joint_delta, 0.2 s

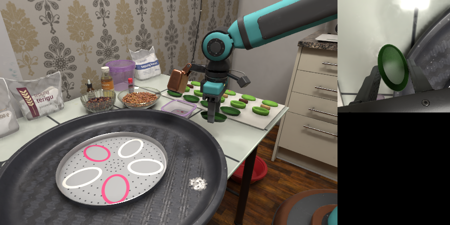R joints -6 -8 122 -1 65 3, 545 46 97, 0 -1 -100, -6 100 -1, 46. Camera 343 678 449, 45 -76 -46, -87 -50 -2

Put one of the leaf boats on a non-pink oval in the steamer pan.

R441537465505497501498
